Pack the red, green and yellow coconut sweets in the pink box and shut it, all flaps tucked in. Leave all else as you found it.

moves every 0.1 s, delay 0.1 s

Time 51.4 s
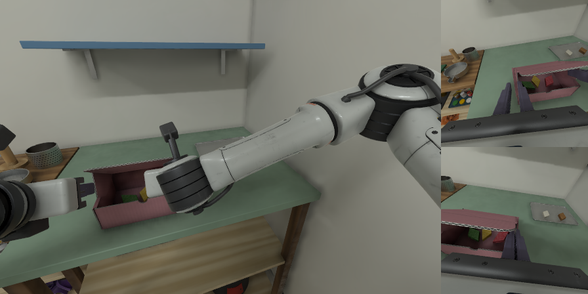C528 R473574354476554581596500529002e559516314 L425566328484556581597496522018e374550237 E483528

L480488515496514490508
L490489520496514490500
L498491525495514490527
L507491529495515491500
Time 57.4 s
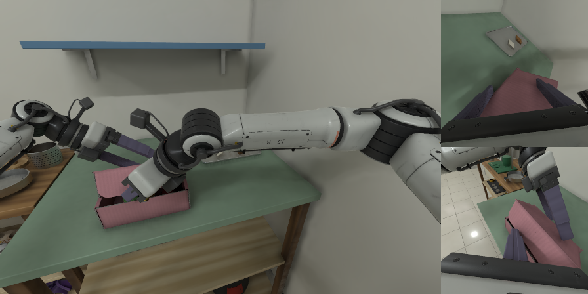C528 R447574332431568523535503594000e568528317 L449574365570564533571444457121e402550270 E483528

R501501503 L499508492507510505500
R501500501 L500509493507509505500
R501500500 L499510493507508505500
R501499499 L499511493507508505500
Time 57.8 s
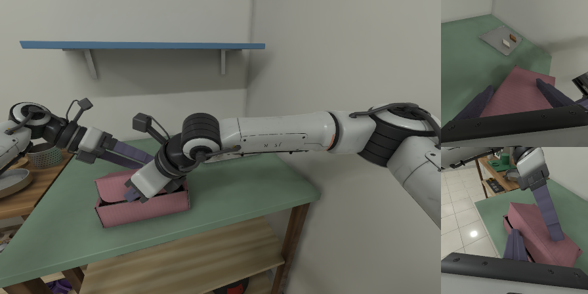C528 R447576333431569524535503594000e568529317 L449575363571563532568453443121e401552269 E483528

R501498499 L499511493507507505500
R501497498 L499511494506507504500
L499509496504505503500
hold
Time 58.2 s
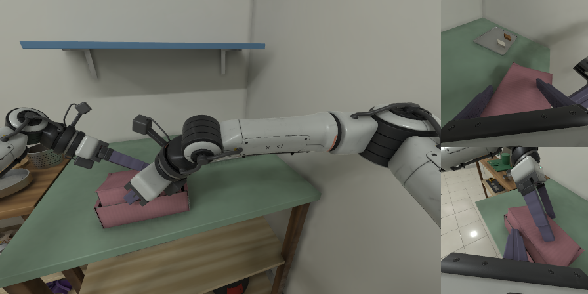C528 R447576332431569524535503593000e569529317 L448577361571563532563463432121e399554267 E483528

hold
R502493492 L499508497504504503500
R505485483 L498511495508508505500
R506481478e505485496 L497511494509509506500
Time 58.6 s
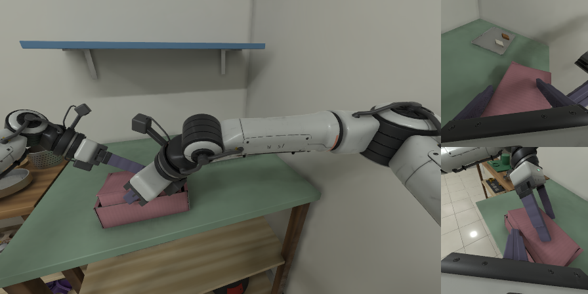C528 R448575330431568524536503593000e569528316 L448578360571563532561468428121e398555266 E483528

R505481479e504484496 L497510494509509505500
R505481482 L497509496507507504500
R504482485 L498507497505505503500
R502489491
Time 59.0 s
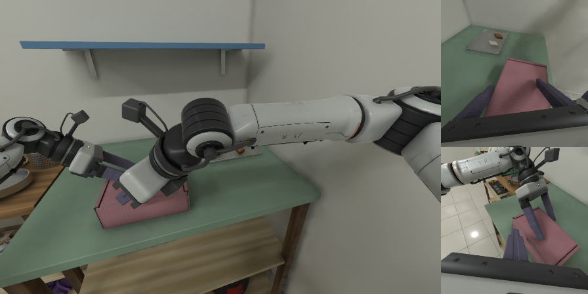C528 R450566321431568525536502593000e571522315 L447582358570564531553482417121e396557264 E483528

hold
R500501500
hold
R500500500500499500540 L499503500
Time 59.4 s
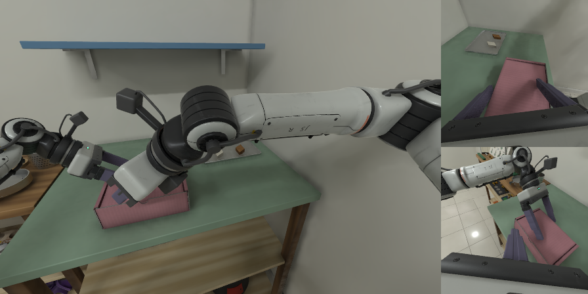C528 R451564319431568524536503593000e571520314 L447582357571564531552483416121e396558264 E483528

R500494497500499500540 L497493500500499501500
R501488494500500500540 L494481499500498501500
R502485492500500500540 L489467496500495502500
R502485493500500500540 L483461493500492502500
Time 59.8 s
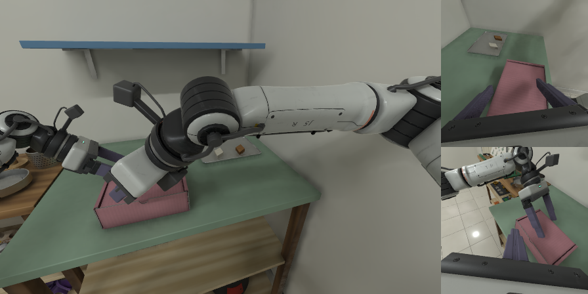C528 R451560317431568524535503594010e572519314 L445576357569564532554483417121e395556264 E483528

R502486494500500500540 L478460490499491502500
R502486493500500500530 L476463488499490502500
R502486493 L479471489499491502500
R501488494 L484480492499494501500
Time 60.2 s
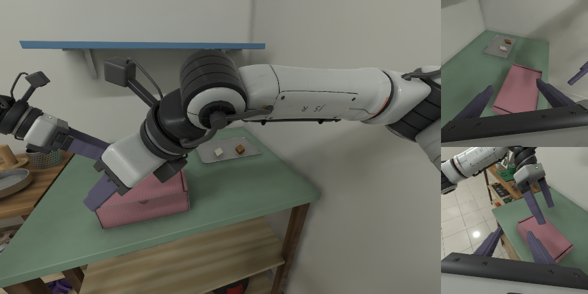C528 R452554314431568524535503594070e572516313 L436560352562567541566485426121e388548258 E483528

R500493497 L492490496499497501500
hold
L500500500
hold
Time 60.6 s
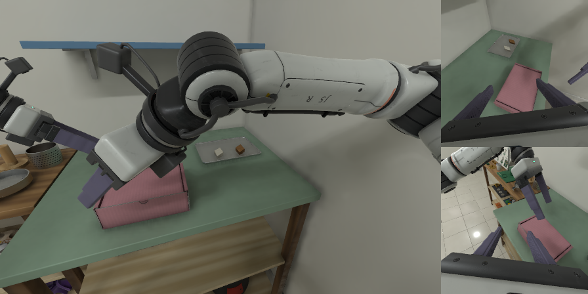C528 R452551313431568524535503594070e572514312 L432556351559568543569485429121e386545256 E483528

hold
R501500500
hold
R500500500
hold
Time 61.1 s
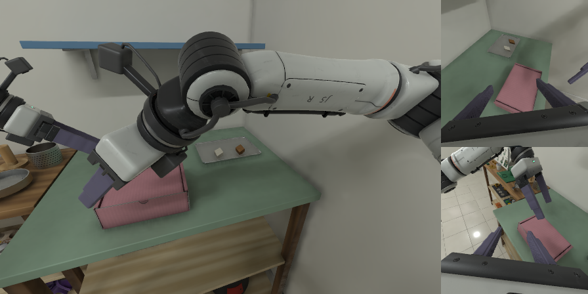C528 R452551313431568524535503594070e572514312 L433556351559568543569485429121e386545256 E483528

hold
hold
hold
hold
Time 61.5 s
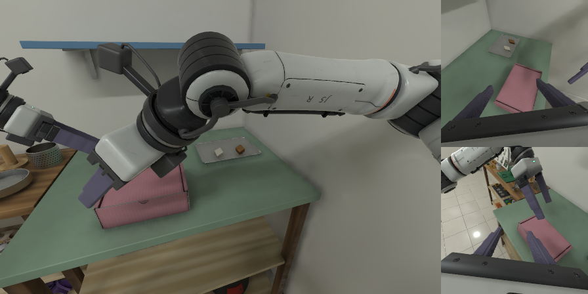C528 R452551313431568524535503594070e572514312 L433556351559568543569485429121e386545256 E483528

hold
hold
hold
hold
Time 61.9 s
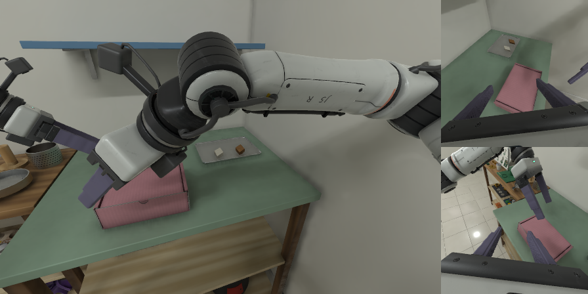C528 R452551313431568524535503594070e572514312 L433556351559568543569485429121e386545256 E483528

done
